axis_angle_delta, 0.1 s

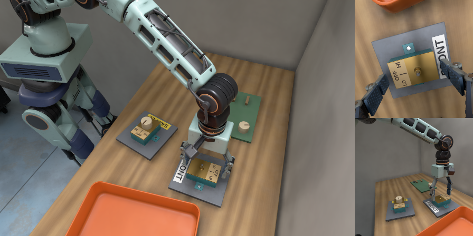R 591 -338 68, 0 0 -100, -97 25 0, 103. Base. Camera 553 -715 689, -7 66 -75, 99 12 1

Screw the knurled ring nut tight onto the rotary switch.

position: 0.2 0.9 3.3; rotation: 0.00 0.00 1.00 2.0
base: 0.0 0.0 0.0
